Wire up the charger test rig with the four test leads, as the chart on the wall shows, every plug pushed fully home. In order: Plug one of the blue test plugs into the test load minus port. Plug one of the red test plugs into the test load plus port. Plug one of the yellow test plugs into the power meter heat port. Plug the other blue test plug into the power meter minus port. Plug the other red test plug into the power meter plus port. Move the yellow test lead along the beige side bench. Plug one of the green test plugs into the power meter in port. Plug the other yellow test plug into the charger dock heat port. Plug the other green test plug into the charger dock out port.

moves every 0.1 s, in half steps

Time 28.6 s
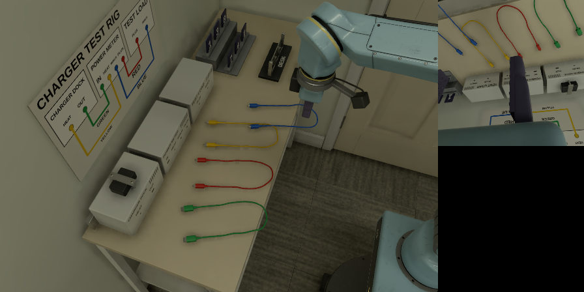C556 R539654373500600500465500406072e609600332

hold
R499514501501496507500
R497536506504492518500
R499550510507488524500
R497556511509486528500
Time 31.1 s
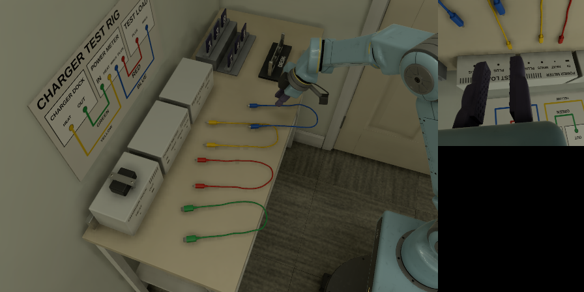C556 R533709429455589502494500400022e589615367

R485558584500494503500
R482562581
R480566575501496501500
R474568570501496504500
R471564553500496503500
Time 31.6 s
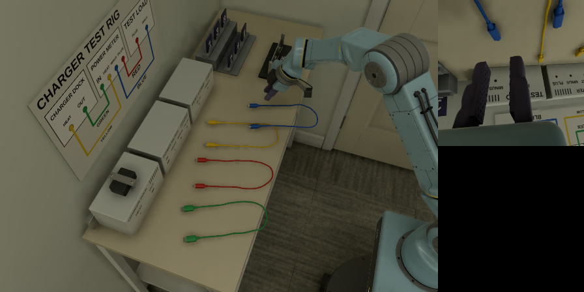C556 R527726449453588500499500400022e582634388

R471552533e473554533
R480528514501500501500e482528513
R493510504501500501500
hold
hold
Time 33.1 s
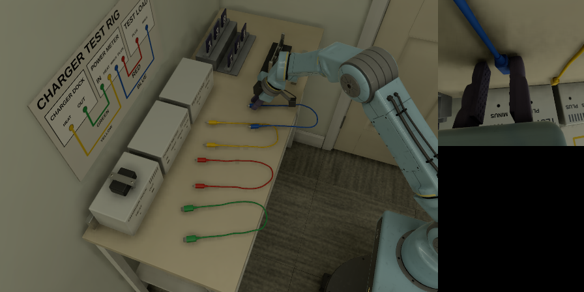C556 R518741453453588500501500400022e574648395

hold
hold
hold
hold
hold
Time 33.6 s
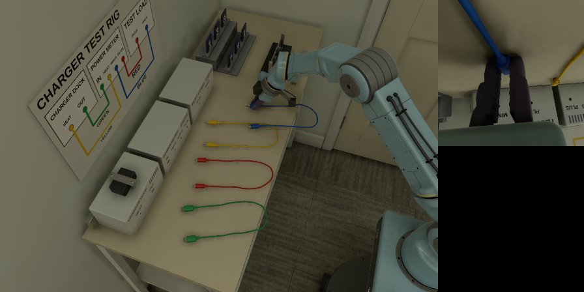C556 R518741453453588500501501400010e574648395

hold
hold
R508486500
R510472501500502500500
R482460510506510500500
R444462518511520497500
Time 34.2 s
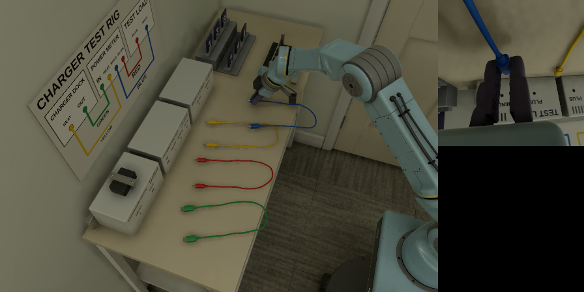C556 R516735454454588505495503400010e574646393

R420470525517528494500
R413484529517530494500
R408498534517530494500
R410504532517530494500
R422508525514522497500
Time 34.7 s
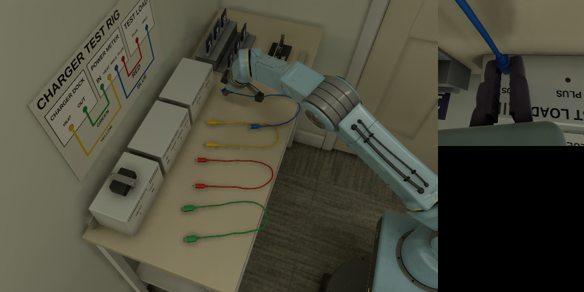C556 R493732462463588530470519407010e554657383

R444508518510512498500
R472506512
hold
hold
hold
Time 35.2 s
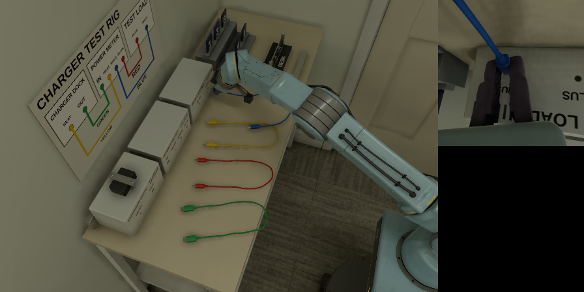C556 R487733464464587534467522408010e550666382

R496500501500502500500
R492498503
R489500503
R490500504
R490500504
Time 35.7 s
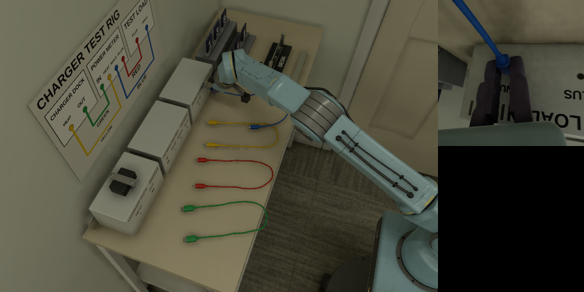C556 R485733464465587534466522409010e549668383

R489500506
R489502506
R487502507500498503500
R485502507
R485502507
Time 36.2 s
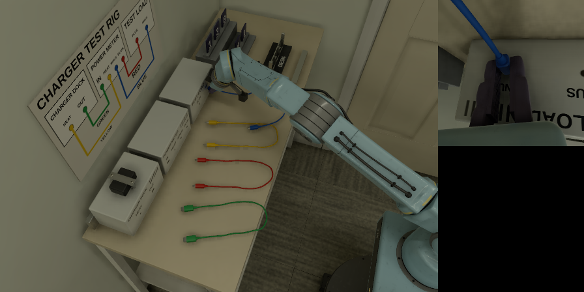C556 R483733465464587533466521408010e549672385

R486502506
hold
hold
hold
hold
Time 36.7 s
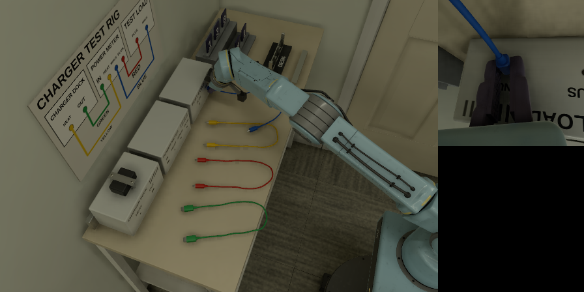C556 R482733466464587533466521408010e549673385

hold
R497502500
R501500499500500500500
hold
R501500499
hold
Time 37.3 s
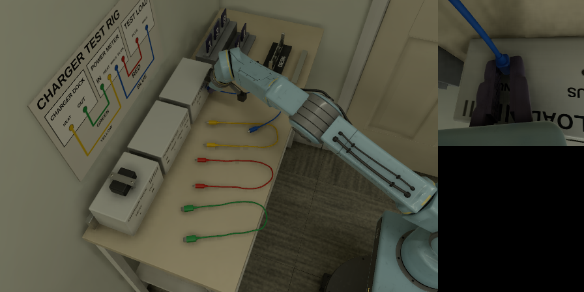C556 R482733466464587533466521408010e549672385

hold
R500500497500500500511
R497502494
hold
hold
hold
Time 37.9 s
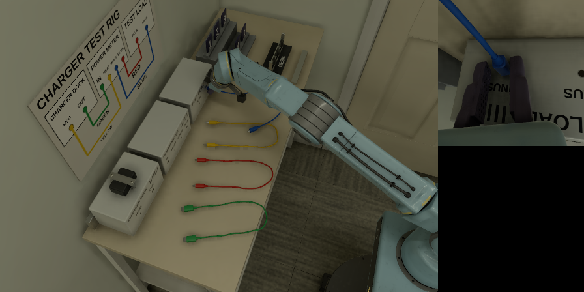C556 R482733465464587533466521408022e549672385

hold
hold
R507482493
R514464483e498456476
R514460460497496500500e500438460
R509472436493492499500
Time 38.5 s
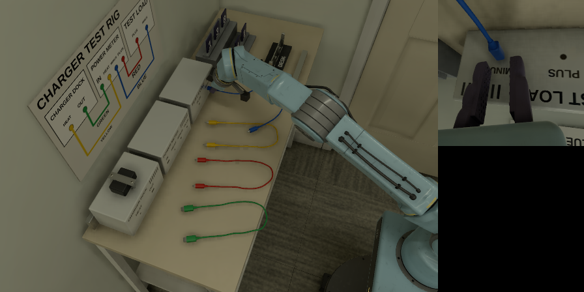C556 R484727459463588531468519407022e549664380

R502482418492490500500
R495494408492488500500
R493502407490488499500
R493502407490488499500
R492502408493488499500
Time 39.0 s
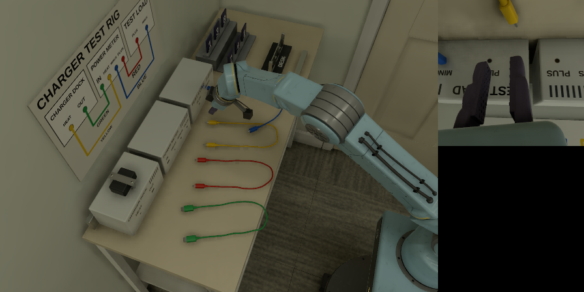C556 R484726433461590520478512403022e550647367

R492504405492486500500
R493504407490488499500e504468459
R495506408490488499500e502472460
R492514408490488499500e504478467
R493520412492488500500e503482475
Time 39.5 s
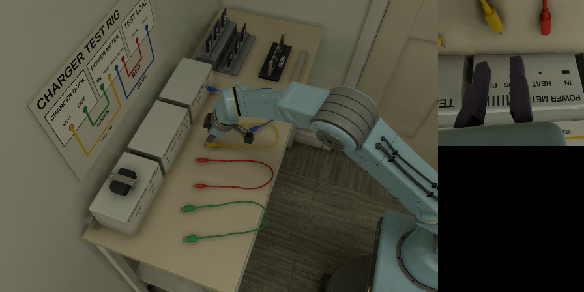C556 R482728408459591508490504401022e552638357

R495524425493490499500
R497524443494492500500
R500516472
R500506492
R499500499
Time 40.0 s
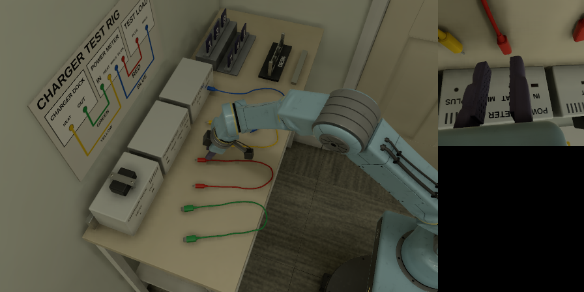C556 R482732398459591503495501400022e552637354

hold
R499502501
R490516502500498500500
R479530502499496499500
R476534502
R480532503499498501500
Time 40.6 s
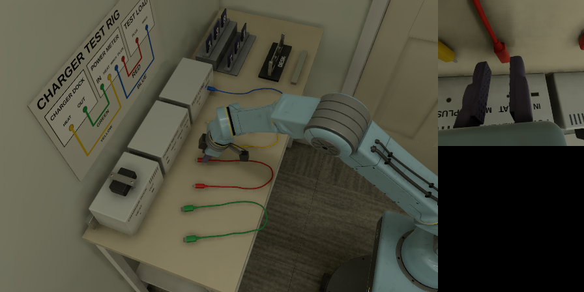C556 R478737398460592502497500400022e548642356

R487526504
R492518506
hold
hold
R500500500500500500478
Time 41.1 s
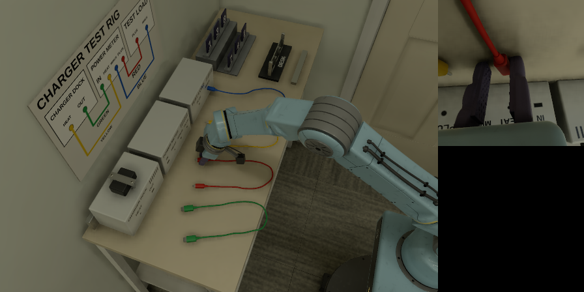C556 R476741399459591501497500400022e547645358

hold
hold
hold
hold
hold
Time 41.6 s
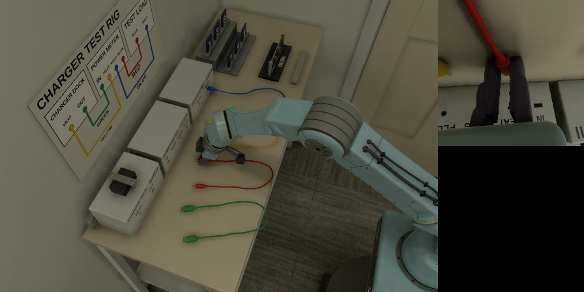C556 R476741399459591501497500400010e547645358

hold
hold
R506486500
R513470504
R513460532500508500500
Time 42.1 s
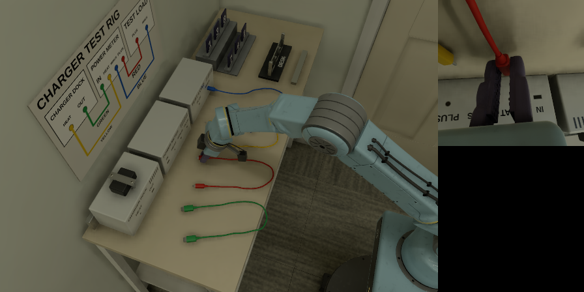C556 R478737400459591501496500400010e548643357

R509460565501514499500
R511468589501518499500
R515482599500520500500e498526534
R517494603500522500500
R515500602500522500500
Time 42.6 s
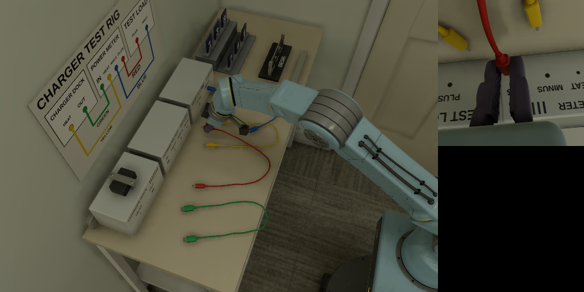C556 R481731425461592509478500402010e548647364

R515502604500520500500
R511506597500518500500
R497506578500514500500
R485508552500508500500
R486506526501504501500
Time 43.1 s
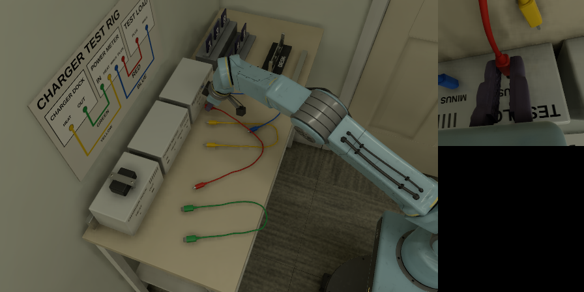C556 R481733445462592513466500406010e548662377

hold
hold
hold
R496500501
R492498503
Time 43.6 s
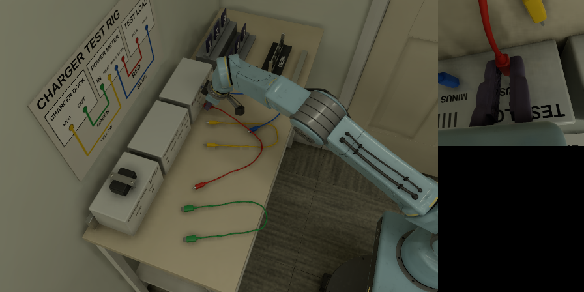C556 R480733446462591514465500406010e548663378

R492500503
R492500503500502500500
R490500504
R489500503
R489500503
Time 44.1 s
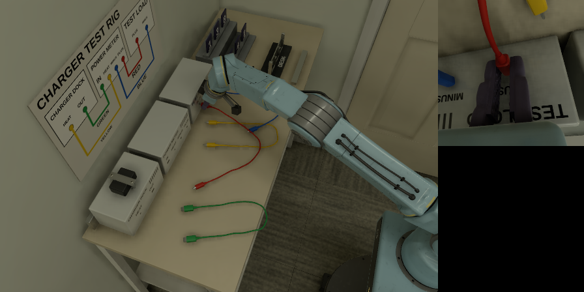C556 R477733447463592514464500407010e547666379

R486500506500498503500
R483502506501498504500
R483502506
hold
hold
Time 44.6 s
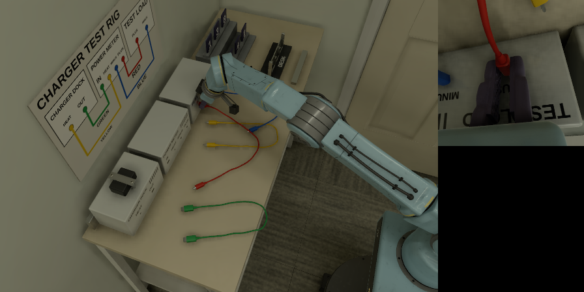C556 R476733448462591514465500406010e546669380

R497500500
R501500499500500500500
hold
R501500499
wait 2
R500500497500500500511
R497500494
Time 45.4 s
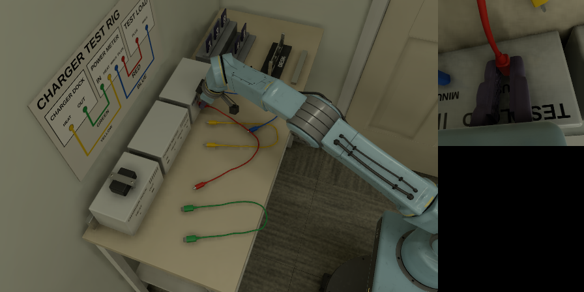C556 R476733448462591515465500406010e546669380

hold
hold
hold
hold
hold
R508482497
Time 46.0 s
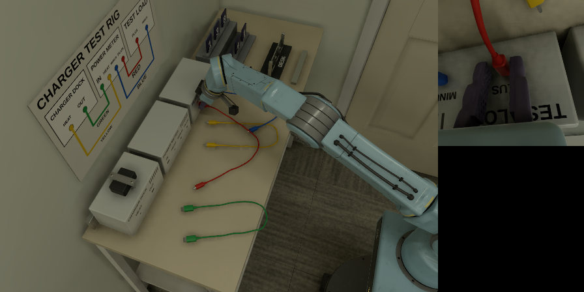C556 R475733447462591515465500406022e546668380

R517464491500498500500
R531454477500490500500
R545462463500480500500e522420471
R556482448500474500500
R555508441500472500500
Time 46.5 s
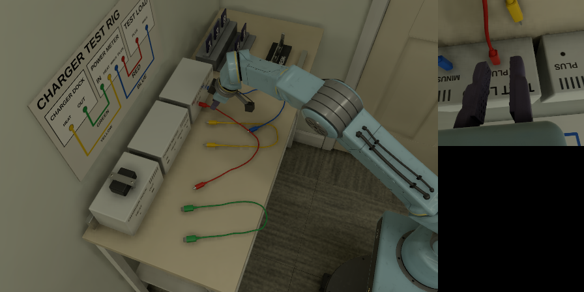C556 R487725438460591509480500402022e552650374

R534534460500476500500
R510546484499482499500
R499536499499490499500
R499512501
hold
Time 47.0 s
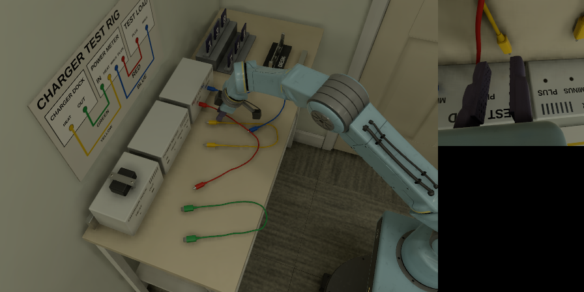C556 R489732434459591504491500400022e554648375

hold
R490506499500498500500
R479512496500496500500
R476520496500494500500
R482524499500494500500
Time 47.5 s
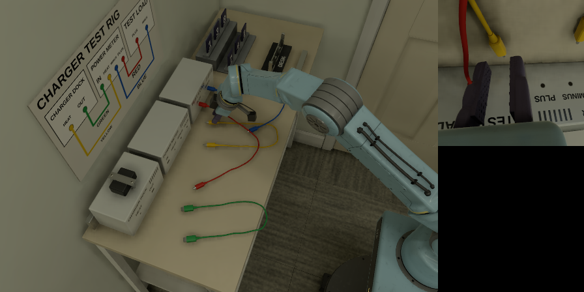C556 R485735433459591503495500400022e552652376

R490524504
R494524509500498500500
R497520509
R500520506
R500512503
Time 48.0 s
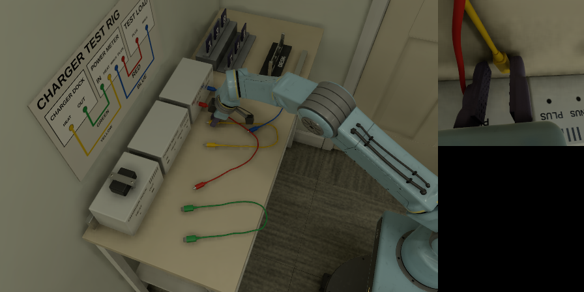C556 R484741435459591502496500400022e551657378

hold
R500500500
R500500500500500500478
hold
hold
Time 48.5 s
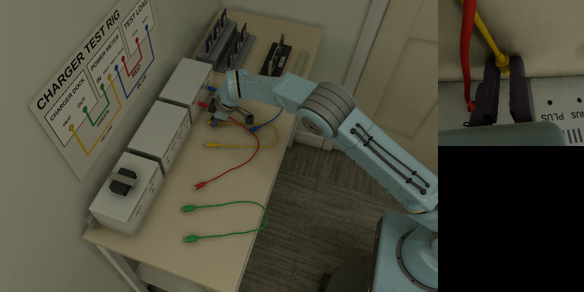C556 R484741435459591502496500400011e551657379

hold
hold
hold
hold
hold
R507486499
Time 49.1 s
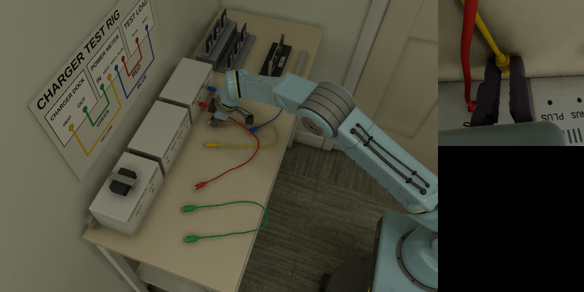C556 R484741435459591502496500400010e551657379

R510468496
R498446482500508500500
R481438462500514500500
R467446437500518500500
R460464421500520500500e474468418
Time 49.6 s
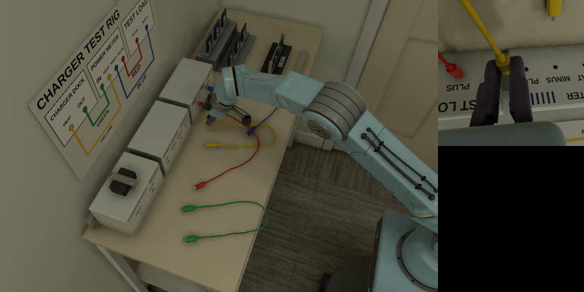C556 R481727425459591506485500401010e551647369

R454484410500520500500
R452496409500520500500
R451508413500520500500
R450516420500518500500
R457528452500514500500
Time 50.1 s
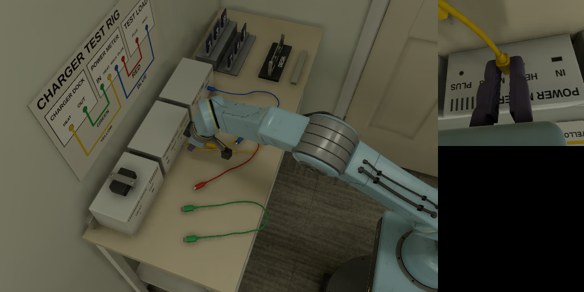C556 R468728401460591514467500405010e543645347

R466534481500508500500
R482526496
hold
hold
hold
hold
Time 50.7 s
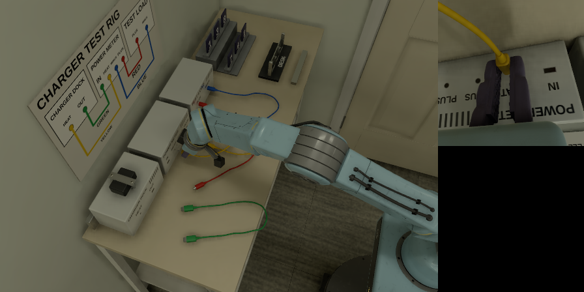C556 R465733400461591514465500406010e539650345

R500500500
hold
R497500500
R493500501
R492500503
R490500504
R492500506
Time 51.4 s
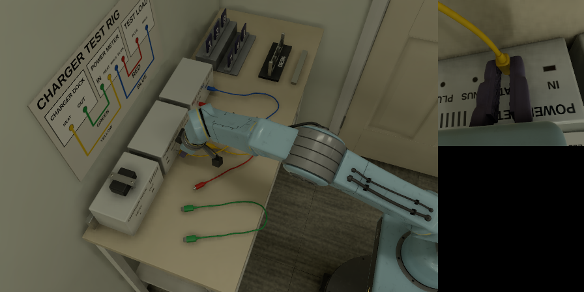C556 R463733401461591514465500406010e538652346

R490500504
R490498504
R489500503
R487500504
R486502506501500501500
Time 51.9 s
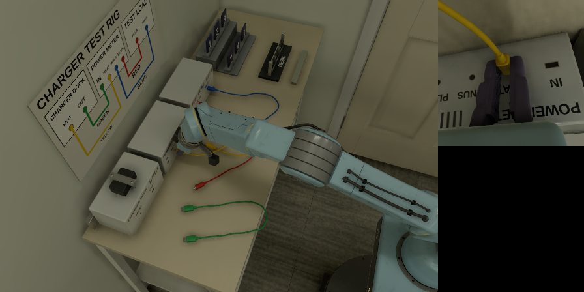C556 R460733402461591514465500406010e537655347

R484502504501500504500
R483502506
R484502504
R489502503
hold
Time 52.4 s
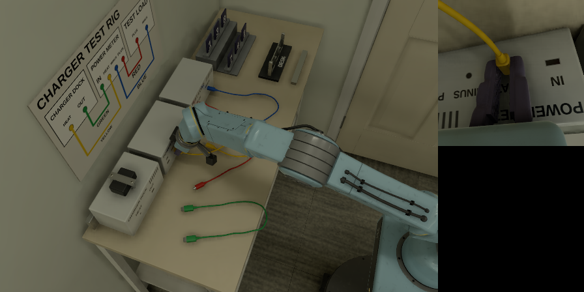C556 R459733403461591515465500406010e537656347

hold
R496502501
R501500499500500500500
hold
R501500499
hold
